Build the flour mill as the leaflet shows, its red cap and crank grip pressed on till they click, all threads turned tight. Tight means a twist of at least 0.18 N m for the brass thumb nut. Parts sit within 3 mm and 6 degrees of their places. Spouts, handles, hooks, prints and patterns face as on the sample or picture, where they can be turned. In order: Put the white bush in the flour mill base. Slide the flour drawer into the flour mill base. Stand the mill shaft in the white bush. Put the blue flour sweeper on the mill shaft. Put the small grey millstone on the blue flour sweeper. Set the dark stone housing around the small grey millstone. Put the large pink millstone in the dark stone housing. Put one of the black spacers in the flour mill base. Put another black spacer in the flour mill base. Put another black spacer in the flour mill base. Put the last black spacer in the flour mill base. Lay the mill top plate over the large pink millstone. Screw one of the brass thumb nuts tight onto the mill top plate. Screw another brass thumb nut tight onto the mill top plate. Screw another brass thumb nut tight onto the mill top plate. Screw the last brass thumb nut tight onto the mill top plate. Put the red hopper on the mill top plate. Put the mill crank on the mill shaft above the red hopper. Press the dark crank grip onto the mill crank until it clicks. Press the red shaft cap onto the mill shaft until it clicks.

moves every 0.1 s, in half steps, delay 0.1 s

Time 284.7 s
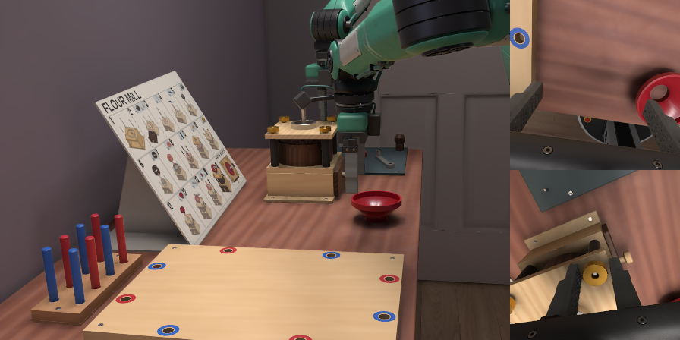C515 R539575626500600501594501465032e588490700 L539585531501600500525500597110e552507442

R502498501498388499500
R504498501500388500500
R504500500500388500500e497514501
R503498499500388500500
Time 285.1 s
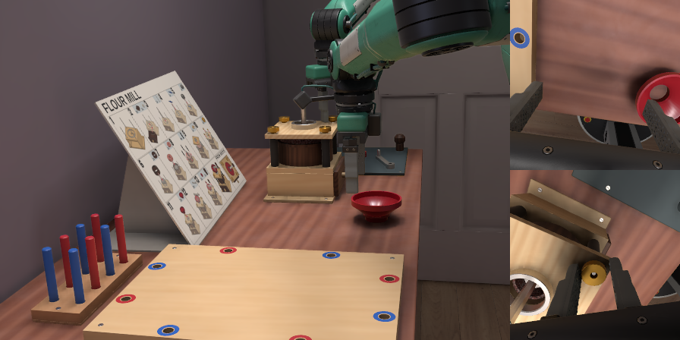C515 R539575626500600501589500546032e588493701 L539585531501600500525500597110e552507442

R502498501500386500500e499508502
R502498501500386500500
R502498501498386499500e499508502
R502500501498386499500
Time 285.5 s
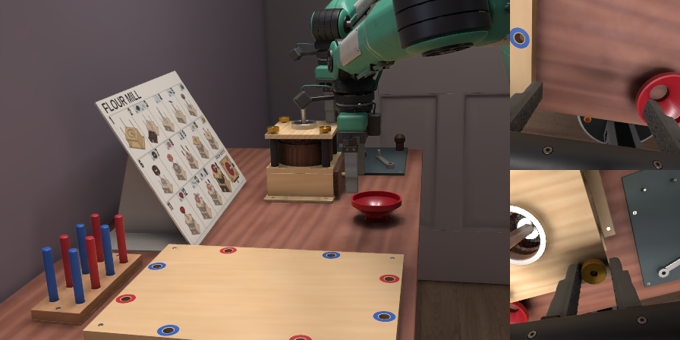C515 R539575626500600501527499596032e588494701 L539585531501600500525500597110e552507442

R502498501500386500500
R502498501500390500500e499508502
R502498501500406500500
R502500501500426500500
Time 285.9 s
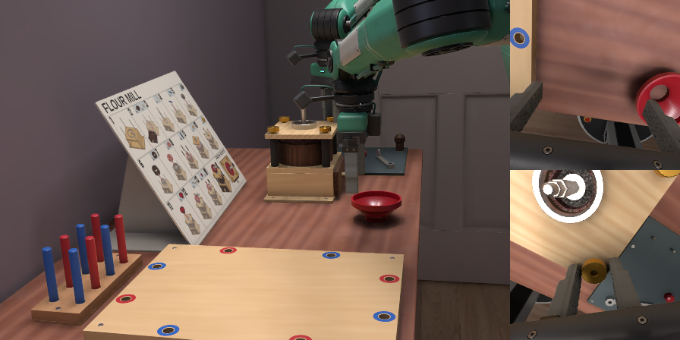C515 R539575626500600500448500585032e588496702 L539585531501600500525500597110e552507442

R503500499500446500500
R502498501500464500500
R502498501500482500500
hold
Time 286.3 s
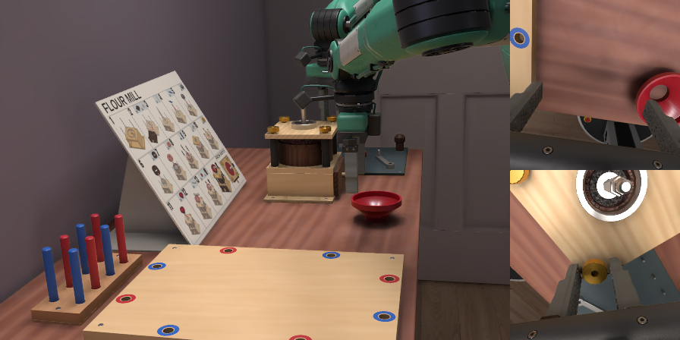C515 R539575626500600501421500562032e588498702 L539585531501600500525500597110e552507442

hold
hold
R502498501499528502468e498492495
R502498501499558502500
R502498501500584500500
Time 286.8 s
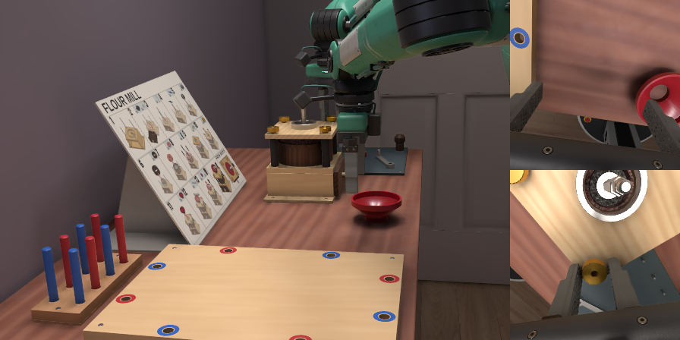C515 R539575626500600500426500567025e588497702 L539585531501600500525500597110e552507442

R502498501500604500500
R502498501500612500500e498490495
R502498501502612501500
R501498503502612501500
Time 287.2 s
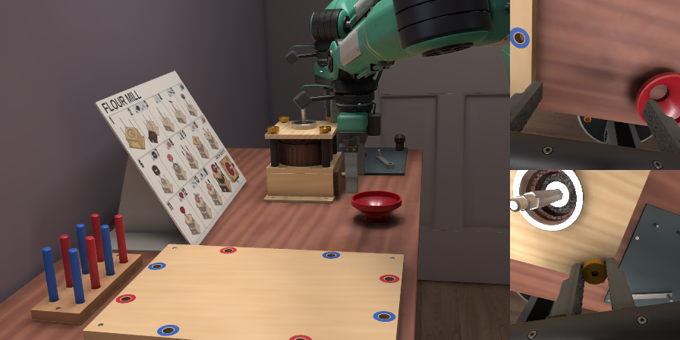C515 R539575626500600500487500599025e588496702 L539585531501600500525500597110e552507442

R501498503502614501500
R501498503502614501500e499488497
R503498503502614501500
R503498503502614501500
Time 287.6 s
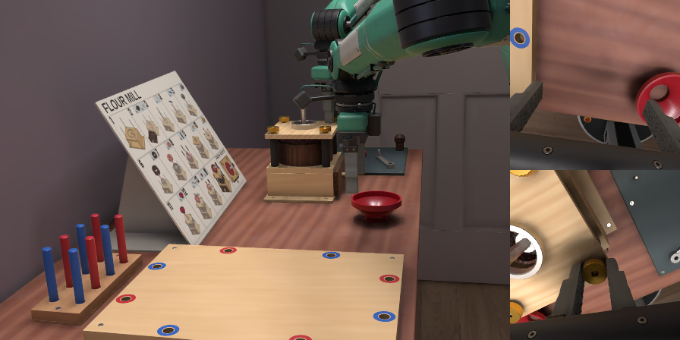C515 R539575626499600500564501577025e588494701 L539585531501600500525500597110e552507442

R503498503501614498500e498488495
R503498503501612498500
R503498503503612499500
R503498503503614499500e495490491
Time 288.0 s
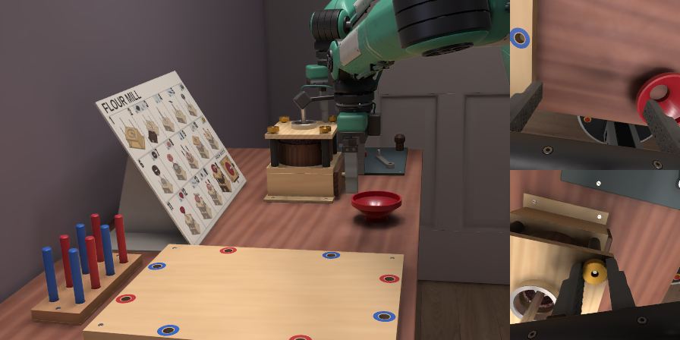C515 R539575625499600500600501505025e588492700 L539585531501600500525500597110e552507442

R503498503501614498500
R505498504500614500500e498486493
R505498504500614500500
R505498504501614498500
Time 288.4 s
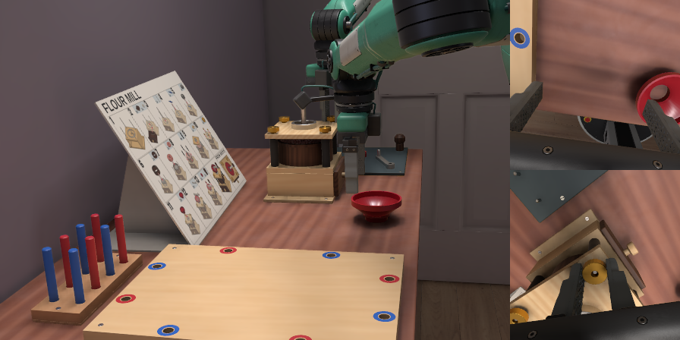C515 R539575626499600500571501429025e588489699 L539585531501600500525500597110e552507442

R505498504501612498500e497488492
R506498502500614500500
R506498502500614500500
R506498502500612500500e497484490
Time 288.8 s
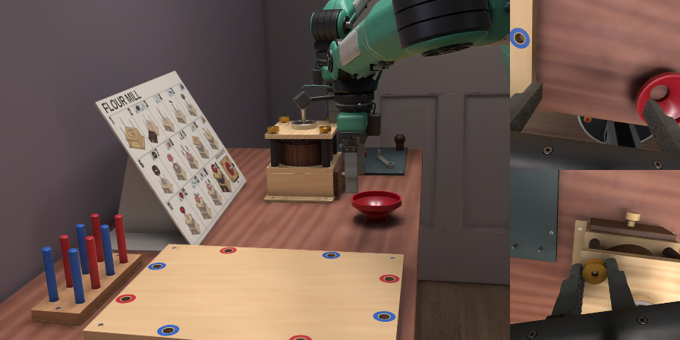C515 R539575626499600500495500400025e588486698 L539585531501600500525500597110e551506442

R506498502500612500500
R506498502500612500500
R504498501500612500500e497484490
R504498501500614500500
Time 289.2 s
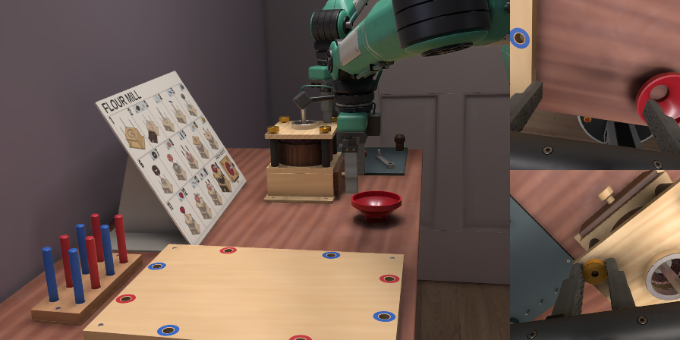C515 R539575626499600500423500436025e587483697 L539585531501600500525500597110e552506442

R504498501500610500500
R504498501500596500500
R504498501500576500500e498484488
R504498501500554500500
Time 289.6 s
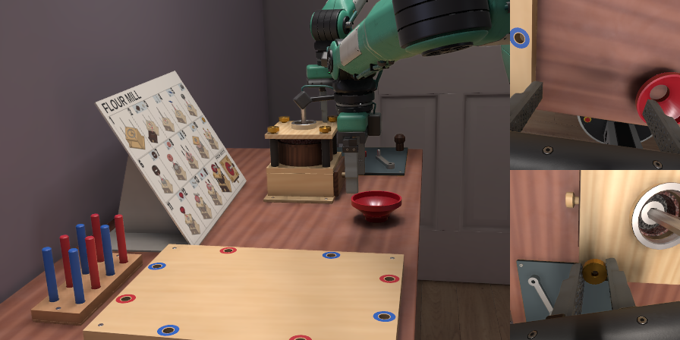C515 R539575626499600500400499509025e587480695 L539585531501600500525500597110e551506442

R504498501500536500500
R504498501500518500500
hold
hold
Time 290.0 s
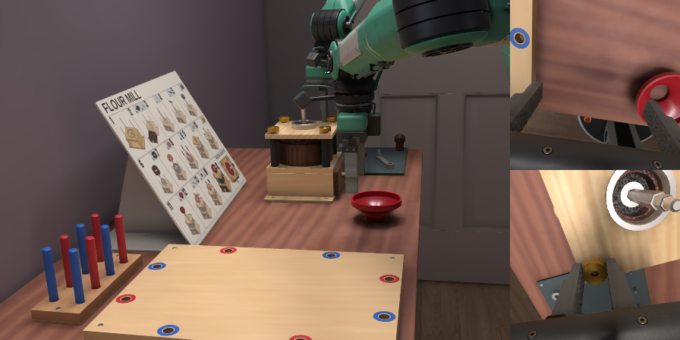C515 R539575626499600500407499537025e587478694 L539585531501600500525500597110e552507442

R504498501500472500510
R504498501500440500507
R502498501500412500500
R502498501500396500500
